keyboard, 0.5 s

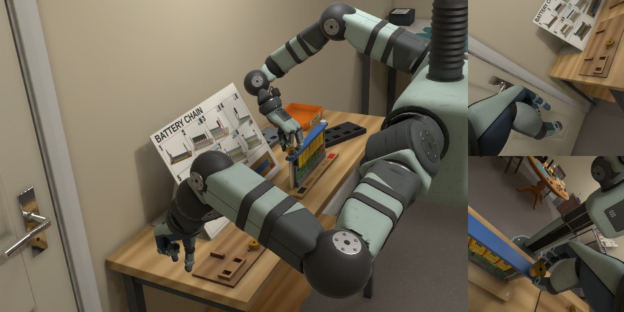R 106 683 1441, -2 100 0, 78 2 -63, 19, tips 11 23 104, 20 56 106, 5 54 105, -8 34 53. L -141 630 880, 0 100 0, 64 -1 -77, 16, tips 13 -19 105, 13 -60 105, 5 -36 62, -9 -34 55. Base. Camera 1623, -3 43 90, 100 7 0

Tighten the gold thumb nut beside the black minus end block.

R> d1 f2 k1 e60 x15 thumb 1 4 -2 index 0 -1 0 middle 0 -1 0 ring 0 0 -4
